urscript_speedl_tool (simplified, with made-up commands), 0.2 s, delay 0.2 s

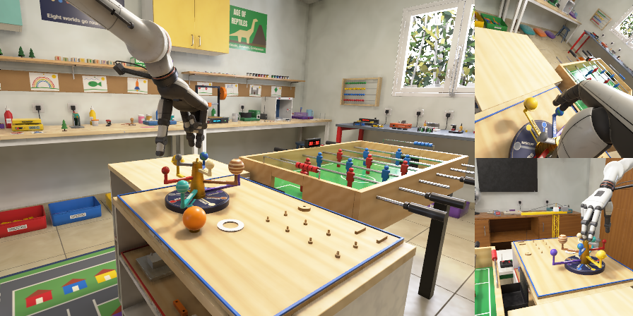R -165 143 817, -1 100 0, 43 0 90, 136, tips 21 -16 175, 34 148 177, 9 149 178, -14 57 94, -30 55 85. Base. Camera 1101, 1 21 98, 100 -2 0

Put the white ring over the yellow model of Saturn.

speedl(in_tool([-0.204, -0.075, -0.024, -0.01, -0.01, 0.00]), a=5)
rq_move(57)
set_thumb([0.001, 0.031, 0.001])
set_index([0.000, -0.038, 0.000])
set_middle([0.000, -0.037, 0.000])
set_ring([0.000, 0.000, 0.000])
set_little([0.000, 0.000, 0.000])
set_base([0.000, 0.000, 0.00])
